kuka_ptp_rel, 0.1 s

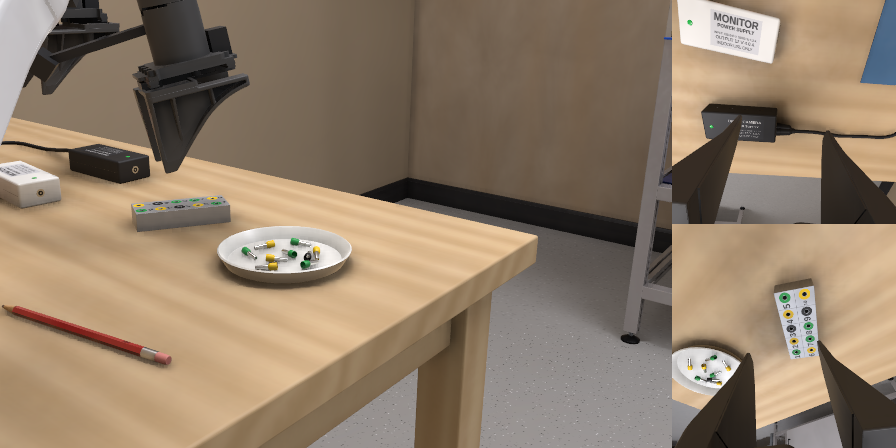R joints 40 47 47 83 101 61, 407 -3 79, 17 -11 -98, 36 93 -4, 60. L joints 0 25 74 82 90 2, 397 296 122, -1 -1 -100, -3 100 -1, 75. Camera 12 -689 264, 65 69 -32, 73 -68 1

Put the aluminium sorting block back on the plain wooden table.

R: PTP_REL {A1 0.00, A2 -1.19, A3 1.10, A4 0.01, A5 0.00, A6 0.00}
